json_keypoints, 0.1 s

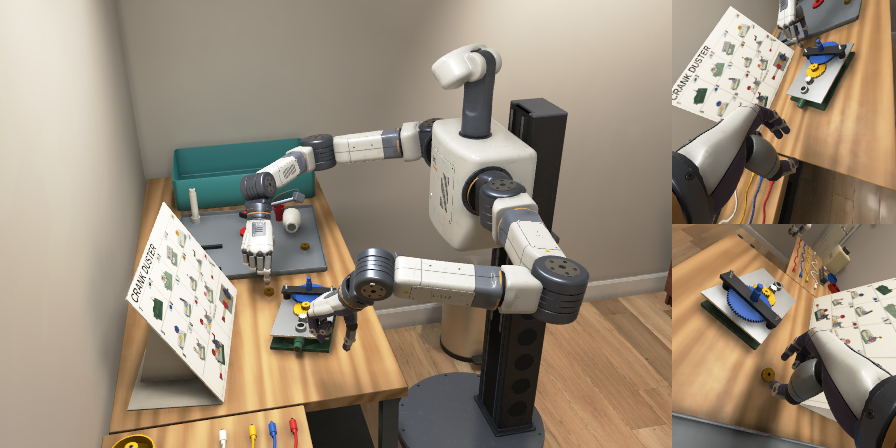R 586 17 62, -1 1 -100, 17 99 1, 23, tips 15 20 124, 16 74 125, 6 43 75, -10 40 66, -21 39 59. L 489 411 132, 0 0 -100, -64 77 0, 40, tips 15 -20 124, 23 -75 125, 6 -75 125, -10 -41 65, -22 -39 59. Base. Camera 677 1453 926, -16 -88 -45, -98 20 -2
{"right": {"points": [586.5, 15.8, 181.7, 582.1, -4.7, 61.6, 589.5, 38.1, 61.8], "thumb": [15.2, 20.1, 124.3], "index": [15.6, 73.6, 125.2], "middle": [6.1, 43.5, 74.7], "ring": [-9.9, 40.0, 66.4], "little": [-21.2, 39.5, 59.3]}, "left": {"points": [488.3, 411.3, 252.0, 469.7, 434.2, 131.9, 508.0, 387.9, 132.1], "thumb": [14.8, -19.6, 124.2], "index": [23.4, -74.6, 125.1], "middle": [6.1, -74.6, 125.4], "ring": [-10.2, -40.7, 65.5], "little": [-21.5, -38.7, 59.4]}, "base": [0.0, 0.0, 0.000]}

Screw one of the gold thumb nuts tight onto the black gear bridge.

{"right": {"points": [586.1, 16.6, 175.7, 582.1, -5.1, 55.7, 589.6, 38.2, 55.7], "thumb": [15.2, 19.0, 124.3], "index": [15.5, 73.8, 125.2], "middle": [6.0, 43.5, 74.8], "ring": [-9.9, 40.1, 66.6], "little": [-20.9, 39.5, 59.3]}, "left": {"points": [488.3, 411.3, 251.9, 469.7, 434.2, 131.8, 508.0, 387.8, 132.1], "thumb": [14.9, -19.4, 124.2], "index": [23.4, -74.7, 125.1], "middle": [6.1, -74.7, 125.4], "ring": [-10.3, -40.7, 65.3], "little": [-21.4, -38.9, 58.6]}}
